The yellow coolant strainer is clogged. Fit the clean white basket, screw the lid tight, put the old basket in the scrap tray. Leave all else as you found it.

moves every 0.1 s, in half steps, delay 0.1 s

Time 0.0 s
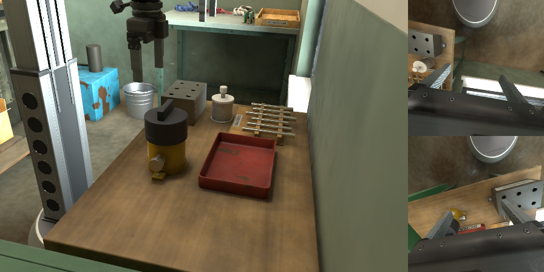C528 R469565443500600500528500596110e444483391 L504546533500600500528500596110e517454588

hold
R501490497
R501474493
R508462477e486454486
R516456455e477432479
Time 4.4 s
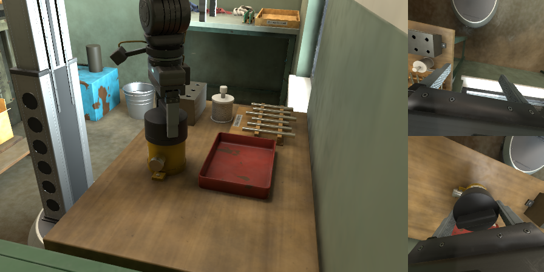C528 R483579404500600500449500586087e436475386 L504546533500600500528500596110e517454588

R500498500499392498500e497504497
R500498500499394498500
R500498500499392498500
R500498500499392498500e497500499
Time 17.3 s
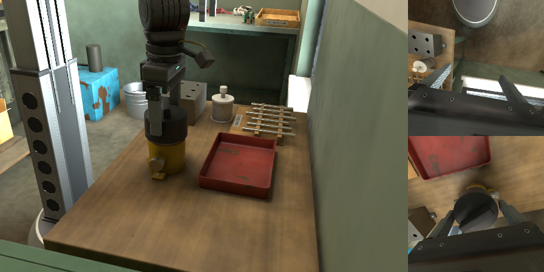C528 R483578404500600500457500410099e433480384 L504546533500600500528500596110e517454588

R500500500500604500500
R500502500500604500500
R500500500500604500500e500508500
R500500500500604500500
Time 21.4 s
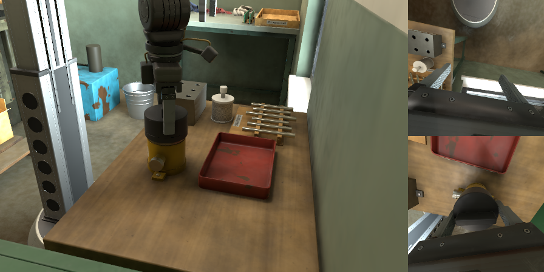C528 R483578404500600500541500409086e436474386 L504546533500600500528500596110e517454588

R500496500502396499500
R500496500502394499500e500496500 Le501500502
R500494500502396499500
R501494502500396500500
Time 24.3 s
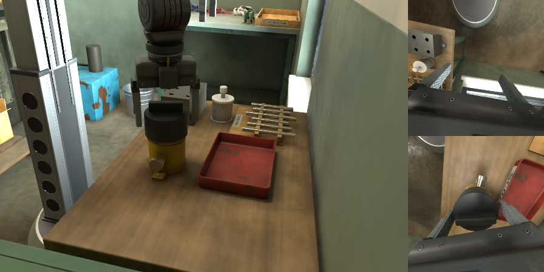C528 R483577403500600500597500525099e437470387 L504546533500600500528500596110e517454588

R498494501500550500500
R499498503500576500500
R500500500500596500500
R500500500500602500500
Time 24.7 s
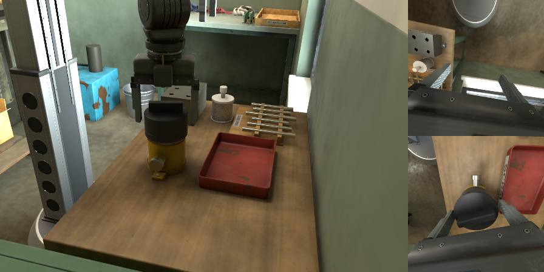C528 R483577404500600500598500483099e436473386 L504546533500600500528500596110e517454588

R500500500500604500500
R500500500500606500500e497512497
R500500500500604500500
R500500500500604500500
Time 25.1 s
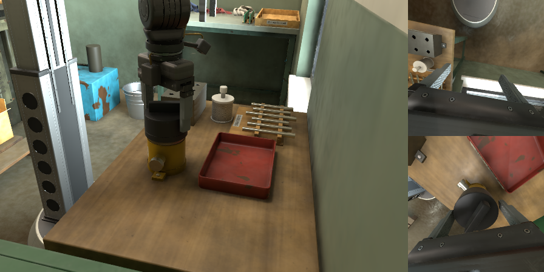C528 R483577404500600500559500419099e434476385 L504546533500600500528500596110e517454588

R500502500500606500500
R500500500500604500500
R498500501500606500500e495508498
R498500501500606500500
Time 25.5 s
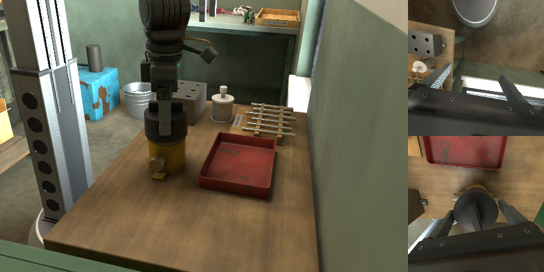C528 R483577404500600500486500401099e433479384 L504546533500600500528500596110e517454588

R500500500500602500500
R500500500500602500500
R500500500500604500500
R500500500500604500500
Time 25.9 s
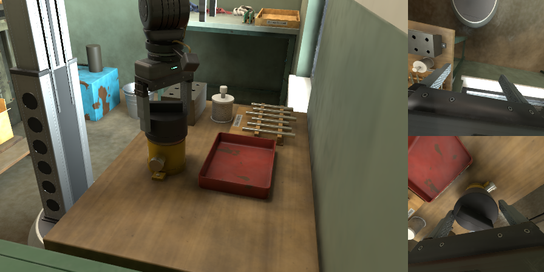C528 R483577404500600500421500438099e432482384 L504546533500600500528500596110e517454588

R500502500500604500500e500508500
R500500500500604500500
R501500502500604500500
R500500500500606500500
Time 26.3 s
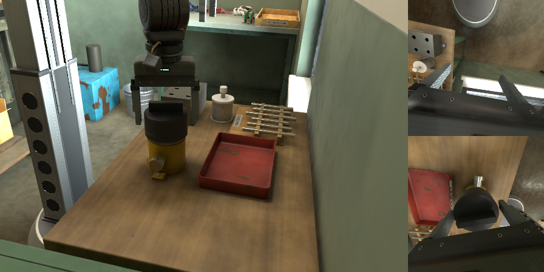C528 R483577404500600500401500510099e431484384 L504546533500600500528500596110e517454588

R498502501500602500500
R500500500500604500500e496506500
R500500500500600500500e503492501
R500500500502584499500
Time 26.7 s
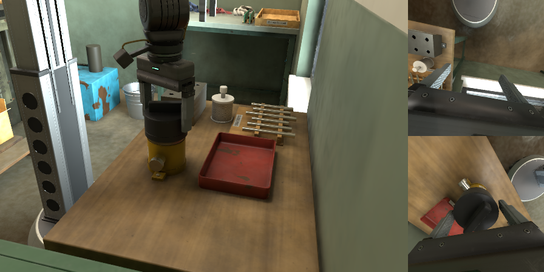C528 R483577404500600499435501576099e431485384 L504546533500600500528500596110e517454588

R500500500500560500500
R498500501500532500500
hold
hold
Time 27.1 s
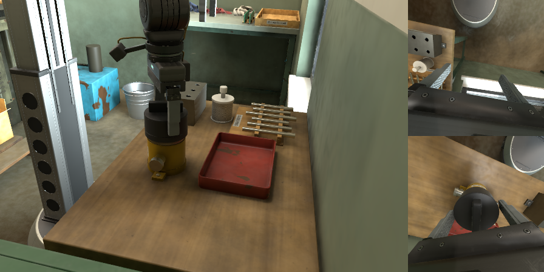C528 R483577404500600500468501595099e431486384 L504546533500600500528500596110e517454588

R500500500500500500473
hold
hold
hold
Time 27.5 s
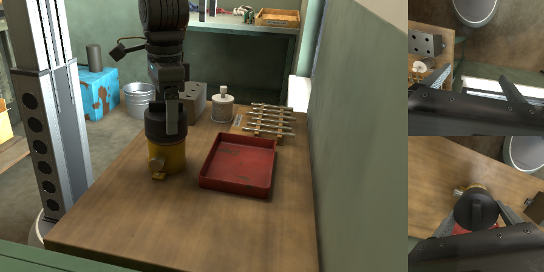C528 R483578404500600500468500595087e431486384 L504546533500600500528500596110e517454588

R500498500500494500500
R500498500500474500500
R500498500500450500500e504488500
R500498500500422500500
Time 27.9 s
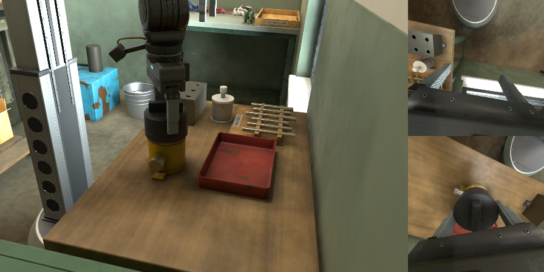C528 R483578404500600500456500590087e431485384 L504546533500600500528500596110e517454588

R500498500500404500500
R500498500500396500500
R500498500500396500500
R500498500500396500500e510482503
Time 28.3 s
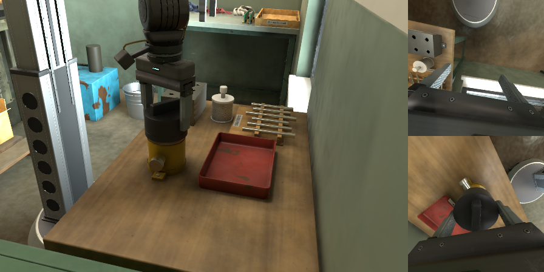C528 R483577404500600500409500541086e431483384 L504546533500600500528500596110e517454588

R500498500500396500500
R500498500500396500500
R500498500499394498500
R500498500499396498500
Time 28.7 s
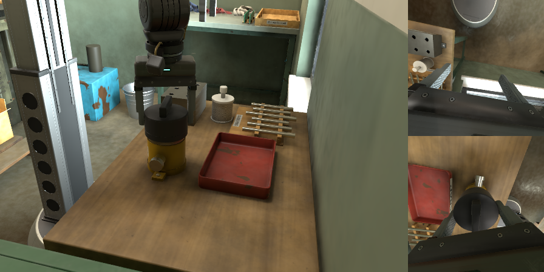C528 R483577404500600501406500466086e433480384 L504546533500600500528500596110e517454588

R500498500499396498500e503482501
R500498500499396498500
R500496500500396500500
R500496500500396500500
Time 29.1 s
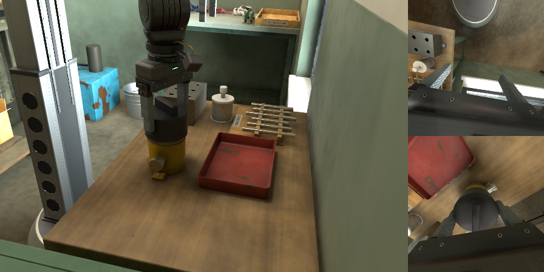C528 R483577404500600500456500410086e434477385 L504546533500600500527500596110e517454588

R500496500500396500500
R500496500500396500500e509480505
R500496500500396500500
R500496500500394500500
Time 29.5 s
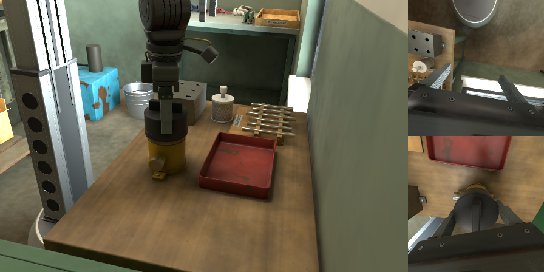C528 R483577404500600500530500405086e436474386 L504546533500600500528500596110e517454588

R500494500500396500500
R500494500500396500500e499496498
R499494498500396500500
R499494498500396500500
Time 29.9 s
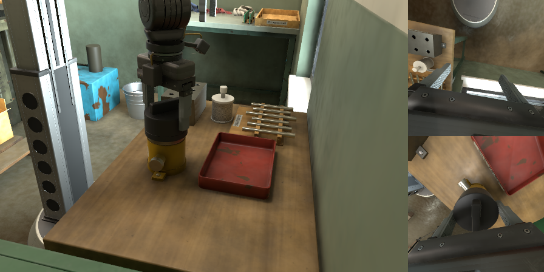C528 R483577404500600500588500453086e436472386 L504546533500600500528500596110e517454588

R499494498500402500500
R499492498500418500500
R499492498500438500500
R500496500500466500500
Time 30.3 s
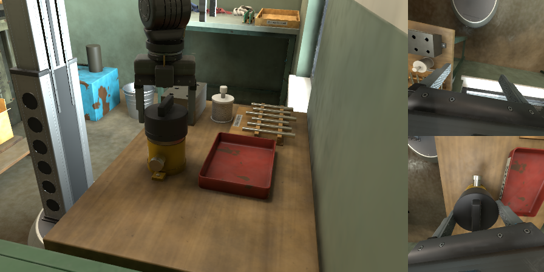C528 R483576404500600500599500516087e437470386 L504546533500600500528500596110e517454588

hold
hold
R498498501
R498484501
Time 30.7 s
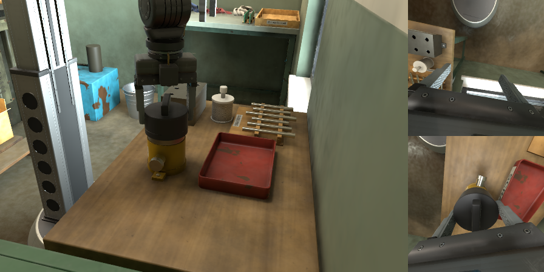C528 R483576404500600500597500526087e437470387 L504546533500600500528500596110e517454588

R499468498500502500500
R495450483500512500500e482466492
R489440463500522500500
R482454434500534500500
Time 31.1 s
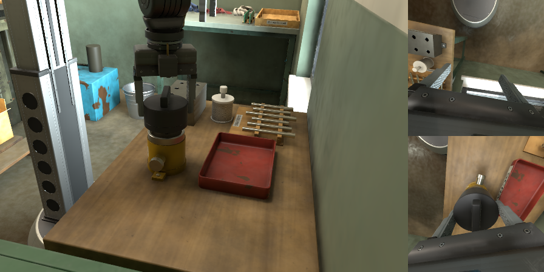C528 R482568401500600500598500520087e433464385 L504546533500600500528500596110e517454588

R476478408500544500500
R475494396500548500500
R474500394500548500500e457522479
R475512400500548500500
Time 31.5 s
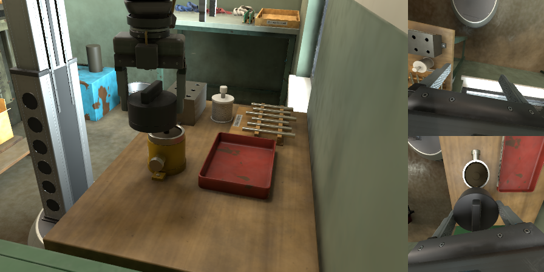C528 R477564382500600500599500489087e423465380 L504546533500600500528500596110e517454588

R476530408498548501500
R485560435498538501500
R491584463497528499500
R498596484497516499500
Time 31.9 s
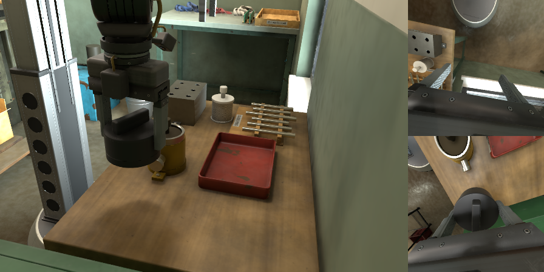C528 R473573365499600501591501459087e422474379 L504546533500600500528500596110e517454588

R500592496
R501572502
R500548504
R501522504
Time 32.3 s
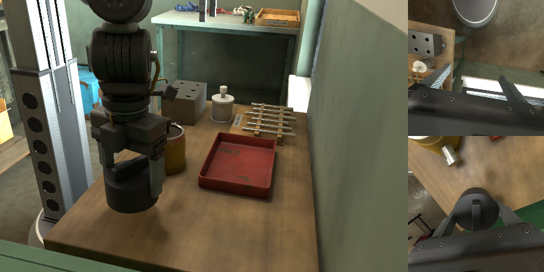C528 R472591364499600500589501454087e426484382 L504546533500600500528500596110e517454588

hold
hold
hold
R500512500
